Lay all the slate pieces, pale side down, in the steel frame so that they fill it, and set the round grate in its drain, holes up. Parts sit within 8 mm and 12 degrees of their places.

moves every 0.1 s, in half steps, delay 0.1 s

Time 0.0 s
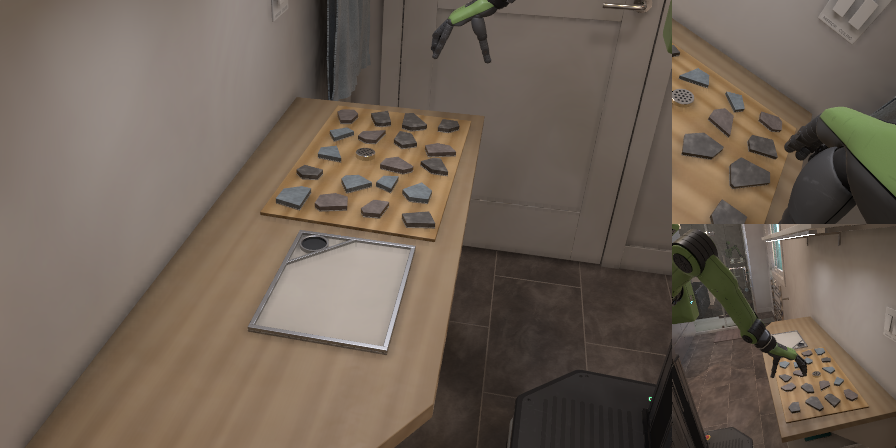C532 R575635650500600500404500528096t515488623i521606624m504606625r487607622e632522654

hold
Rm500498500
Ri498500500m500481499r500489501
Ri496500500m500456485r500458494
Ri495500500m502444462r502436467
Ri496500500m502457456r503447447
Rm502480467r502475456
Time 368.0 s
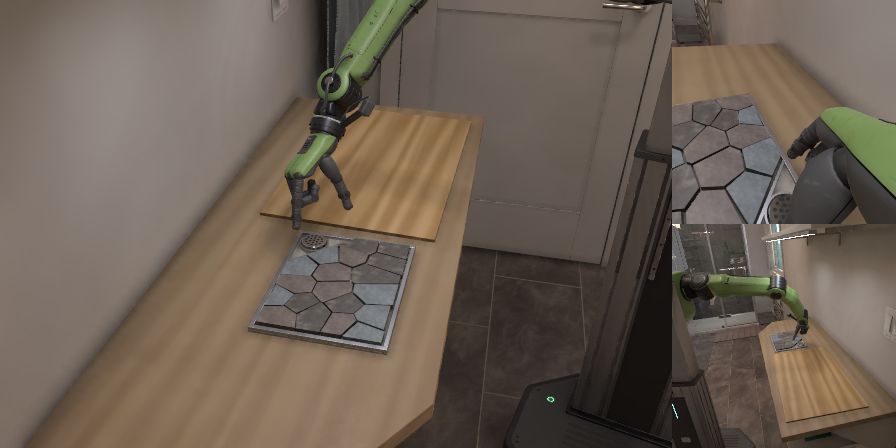C532 R499662522530590468418507443067t515491624i515602625m507543575r490540566e548568578

R575446483481464458500
R567448489484468463500
R555456491486476470500
R532472496491486482500
hold
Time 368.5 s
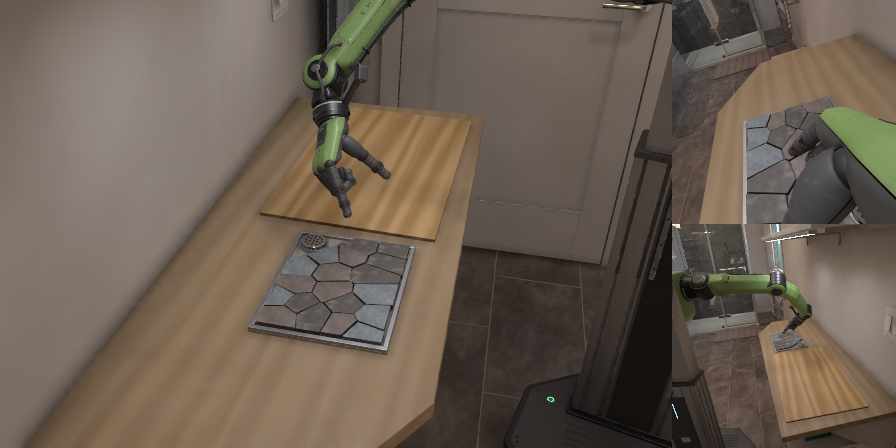C532 R517649518566569470443520421071t515488623i515604624m507543575r490540566e547565576

hold
hold
hold
hold
hold
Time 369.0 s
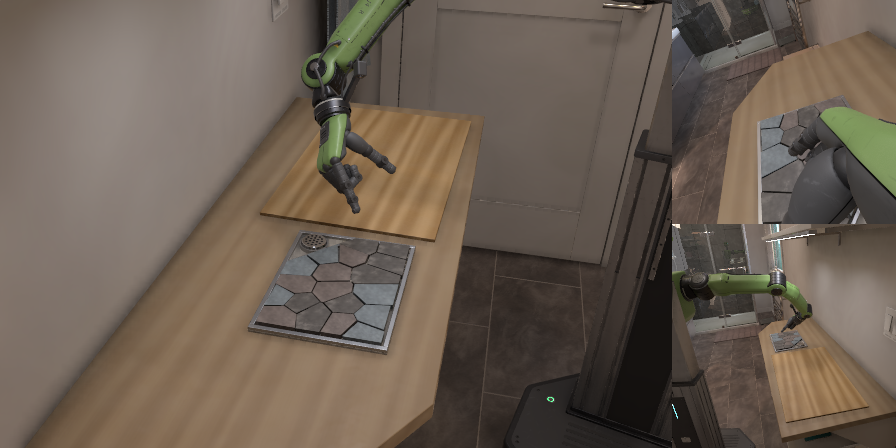C532 R518648518569566470445521419071t515488623i515604624m507543575r490540566e547565575

R501500498
hold
hold
hold
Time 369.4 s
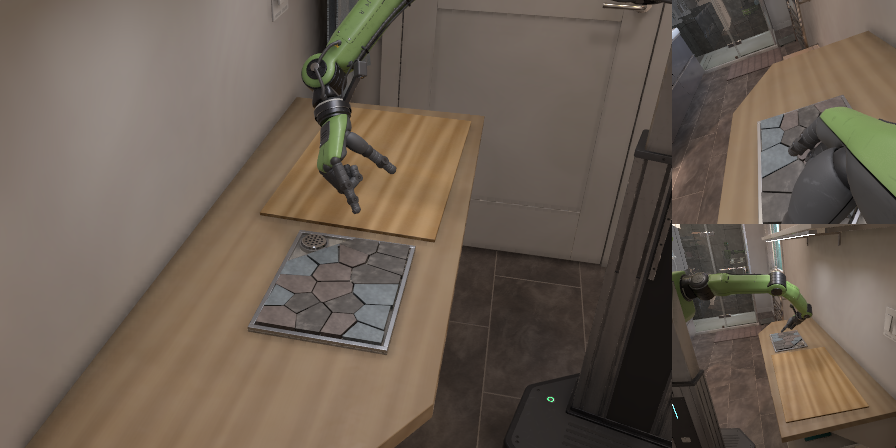C532 R519648518569566470445521419071t515488623i515604624m507543575r490540566e547565575

hold
hold
hold
hold
hold
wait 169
done
